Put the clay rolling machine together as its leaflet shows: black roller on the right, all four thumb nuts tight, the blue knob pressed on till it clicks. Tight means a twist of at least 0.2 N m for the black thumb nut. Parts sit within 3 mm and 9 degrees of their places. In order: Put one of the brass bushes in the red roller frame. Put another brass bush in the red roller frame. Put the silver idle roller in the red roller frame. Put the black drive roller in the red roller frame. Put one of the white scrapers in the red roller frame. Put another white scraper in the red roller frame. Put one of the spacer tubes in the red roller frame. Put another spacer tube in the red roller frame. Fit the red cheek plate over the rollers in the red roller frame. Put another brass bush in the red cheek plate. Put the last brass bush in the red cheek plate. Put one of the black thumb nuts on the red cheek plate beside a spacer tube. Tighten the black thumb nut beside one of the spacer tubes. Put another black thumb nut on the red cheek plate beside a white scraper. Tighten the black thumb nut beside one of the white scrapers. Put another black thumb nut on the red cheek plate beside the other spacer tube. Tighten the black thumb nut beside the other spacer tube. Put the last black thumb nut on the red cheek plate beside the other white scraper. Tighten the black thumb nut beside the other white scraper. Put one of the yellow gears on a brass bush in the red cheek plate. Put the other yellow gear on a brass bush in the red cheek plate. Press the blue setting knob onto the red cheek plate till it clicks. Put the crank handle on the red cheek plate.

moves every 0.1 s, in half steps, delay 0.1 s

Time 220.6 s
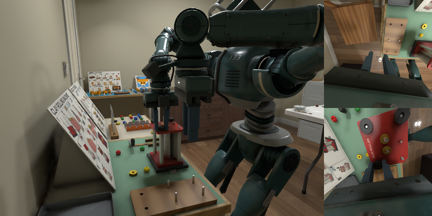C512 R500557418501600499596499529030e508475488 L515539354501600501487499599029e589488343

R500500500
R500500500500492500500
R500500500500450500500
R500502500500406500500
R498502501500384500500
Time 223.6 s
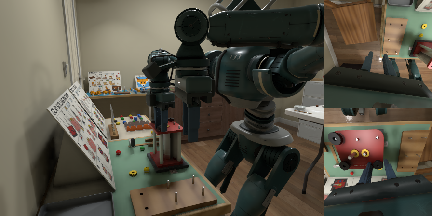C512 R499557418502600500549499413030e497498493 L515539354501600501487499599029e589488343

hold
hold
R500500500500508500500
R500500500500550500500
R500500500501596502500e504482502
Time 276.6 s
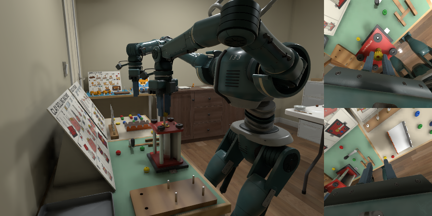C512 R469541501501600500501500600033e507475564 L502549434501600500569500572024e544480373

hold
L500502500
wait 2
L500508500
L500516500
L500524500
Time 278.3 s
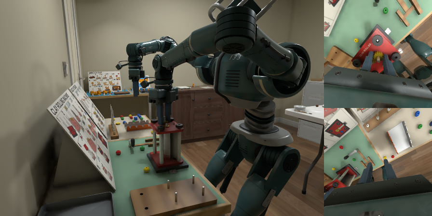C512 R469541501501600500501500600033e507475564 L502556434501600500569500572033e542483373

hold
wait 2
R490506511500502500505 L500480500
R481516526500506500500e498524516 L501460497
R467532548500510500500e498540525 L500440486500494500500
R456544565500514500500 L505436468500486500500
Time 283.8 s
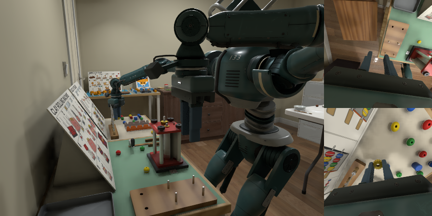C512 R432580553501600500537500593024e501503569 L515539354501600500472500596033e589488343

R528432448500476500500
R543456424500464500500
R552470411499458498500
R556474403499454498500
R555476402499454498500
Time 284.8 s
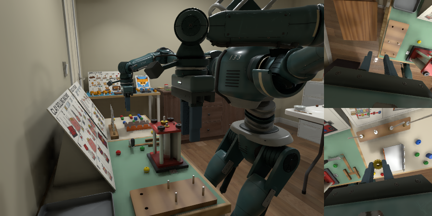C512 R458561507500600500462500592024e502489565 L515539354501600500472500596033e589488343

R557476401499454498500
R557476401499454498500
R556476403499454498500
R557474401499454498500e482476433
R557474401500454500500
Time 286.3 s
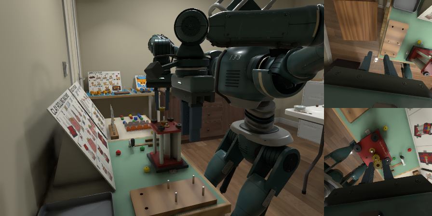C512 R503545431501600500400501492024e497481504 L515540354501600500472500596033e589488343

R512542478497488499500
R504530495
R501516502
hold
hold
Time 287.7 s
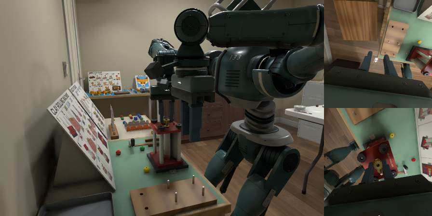C512 R505554428501600499401501486024e496486501 L515539354501600500472500596033e589488343

hold
hold
hold
R500502500
R500506500
R500508500
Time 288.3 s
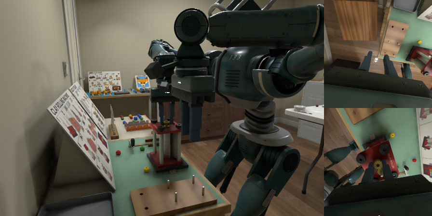C512 R505555428501600499401501486024e496486501 L515539354501600500472500596033e589488343

R500506500
R500504500
hold
hold
R500500500500500500510
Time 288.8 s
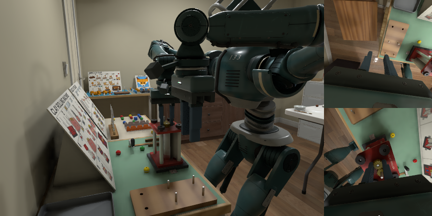C512 R505556428501600499401501486024e496487501 L515539354501600500472500596033e589488343

R500500500500500500509
hold
hold
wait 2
R498484501500500500503
R498464504500502500500
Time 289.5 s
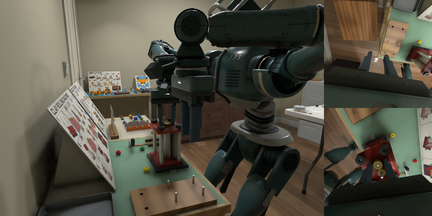C512 R505556428501600499401501486033e496486501 L515539354501600500472500596033e589488343

R493446519500510500500
R489440538500518500500
R478456565500530500500
R470484589502540499500e492476586
R467508603502548499500
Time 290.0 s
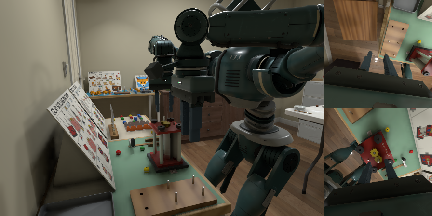C512 R501544438501600499400501503036e495479515 L515539354501600500472500596033e589488343

R466520606500550500500
R465528607501550502500
R464530610503550501500
R465530607502550499500
R466530606502548499500e517512596
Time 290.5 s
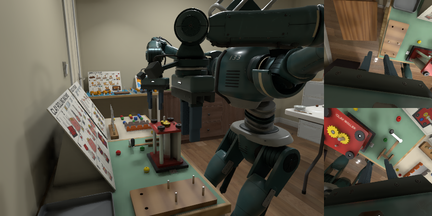C512 R492550466501600499412501548036e495481543 L515539354501600500472500596033e589488343

R465530607502548499500e524512592
R466528606501550502500
R466530608501550502500
R467530610502550499500
R466530608502550499500
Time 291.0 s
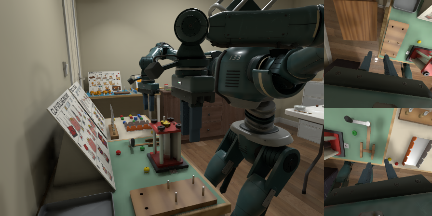C512 R483558495501600499442501582036e504487567 L515539354501600500472500596033e589488343

R465530607503550501500
R466530606501548502500
R467530607500548500500
R467530610502550499500
R467530607503550501500
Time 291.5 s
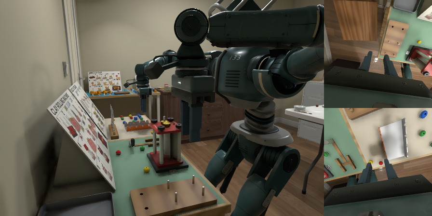C512 R474566523501600499484501599036e516496585 L515539354501600500472500596033e589488343

R466530606501548502500
R466528606500548500500e538536532
R465528607500550500500
R466530606503550501500
R466528606503548501500
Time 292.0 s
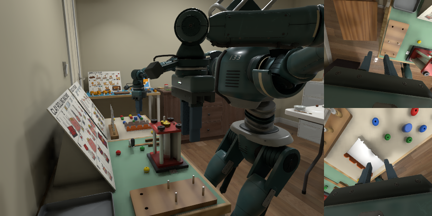C512 R465574551501600499530501595036e526504593 L515539354501600500472500596033e589488343

R468528605501548502500
R471530595501544502500
R475530579501536502500
R481524551501524502500
R490516525500512500500
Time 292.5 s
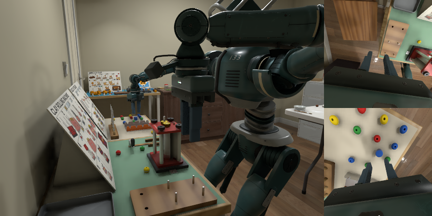C512 R457582576500600500564500576036e526507593 L515539354501600500472500596033e589488343

R498508508500504500500
hold
R500500500
hold
hold
R499508496
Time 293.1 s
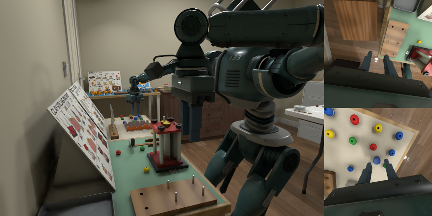C512 R456584578500600500567500574036e526507593 L515539354501600500472500596033e589488343

R498518494
R498530494
R498538497
R500534500
R501524502
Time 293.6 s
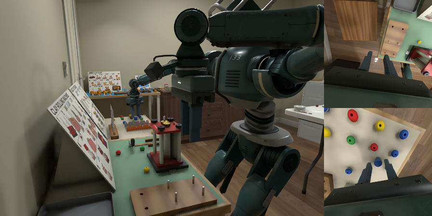C512 R456590577501600500567500574036e523508592 L515539354501600500472500596033e589488343

R500512500
hold
hold
hold
R500498500501500502464
hold
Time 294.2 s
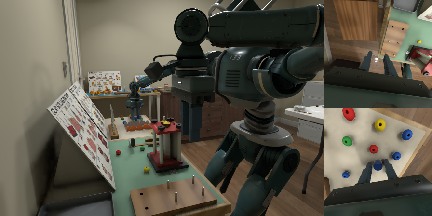C512 R456593577500600500567500574036e523508591 L515539354501600500472500596033e589488343

hold
hold
hold
hold
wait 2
R500484500
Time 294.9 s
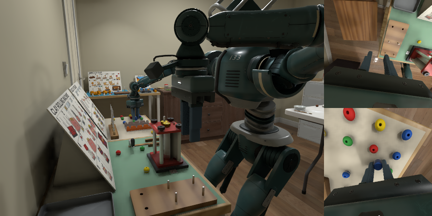C512 R456592577500600500567500574023e523508591 L515539354501600500472500596033e589488343

R501466494
R508448480499496498500
R517440460499492498500
R526444433500486500500
R534458413502482499500
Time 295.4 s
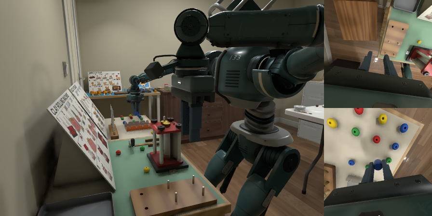C512 R459580569500600500562500578023e527507594 L515539354501600500472500596033e589488343

R538468401502480499500
R537472397499480498500
R537470397499478498500
R539472395499478498500e475482483
R539472395499478498500e465478475
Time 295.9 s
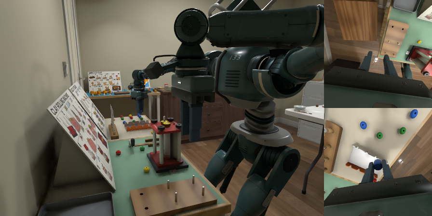C512 R470571542500600501546499589023e524504591 L515539354501600500472500596033e589488343

R539470395499478498500e463474472
R539472395500478500500
R540470393498478501500
R539472395497478499500
R539472398499480498500
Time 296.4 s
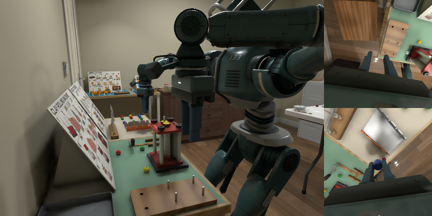C512 R480564514500600500527500596023e512498581 L515539354501600500472500596033e589488343

R539470395499478498500e448466431
R540470393500478500500
R541470394498478501500
R540472397497478499500
R540472397499478498500
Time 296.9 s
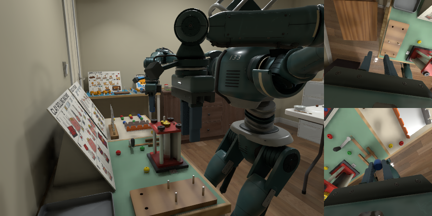C512 R491556486500600500507500600023e498490560 L515539354501600500472500596033e589488343

R539470395500480500500e470470400
R540470393500480500500e478468397
R539470395497478499500e485476397
R541474394497478499500e491482396
R542480396500478500500
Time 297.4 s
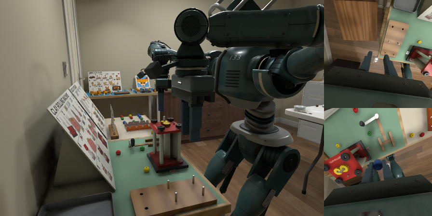C512 R502548458500600500487500599023e493483532 L515539354501600500472500596033e589488343

R540488397500478500500
R540496400497478499500
R532510417497482499500
R524522439498488501500
R511524466498494501500
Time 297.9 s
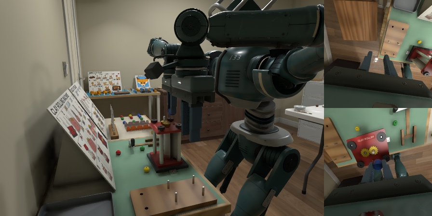C512 R511549435500600500470500596023e495484507 L515539354501600500472500596033e589488343

R504520488
R501512497
hold
hold
hold
hold
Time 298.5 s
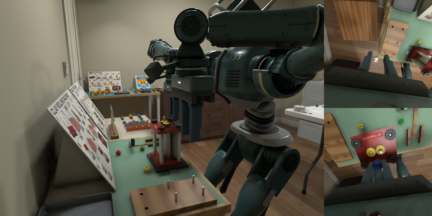C512 R512551433500600499469501595023e495486506 L515539354501600500472500596033e589488343

hold
R498502501
R498506501500498500500
R499512503
R499514503
R500512500
R500510500
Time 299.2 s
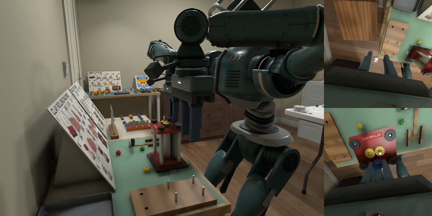C512 R511554434500600500469501595023e495487506 L515539354501600500472500596033e589488343

R500508500
hold
hold
hold
R498504501
R498508501
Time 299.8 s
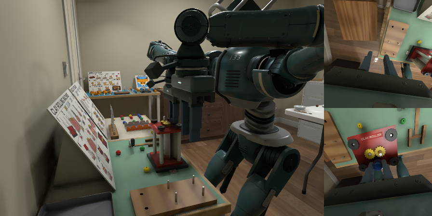C512 R512555434500600499469501595023e494487506 L515539354501600500472500596033e589488343

R498512501
R498512501
R498514501
R498518501
R498520501
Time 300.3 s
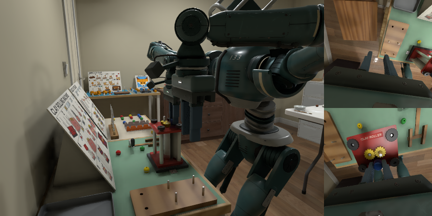C512 R512556434500600499469501595023e494488506 L516539354500600500472500596033e589488343

R498522501
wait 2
R498518501
R498514501
R498508501
R498502501
R498498501
